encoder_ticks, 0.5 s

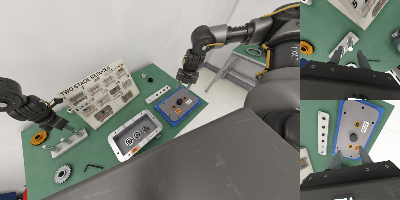R joints 111 56 -120 121 -74 4 15, 431 -380 187, 0 0 -100, -68 -73 0, 52. L joints 101 45 -116 118 -70 -1 118, 454 309 142, 0 0 -100, -68 -73 0, 46. Torso joints 799. Base. Camera 116 -28 664, 53 -22 -82, -38 -92 0
3314,2689,685,3428,1208,2095,2224,52,3200,2556,725,3385,1250,2036,3391,46,799,0,0,2048

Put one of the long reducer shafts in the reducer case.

3314,2689,685,3428,1208,2095,2224,52,3134,2551,714,3359,1285,1979,3368,46,799,0,0,2048
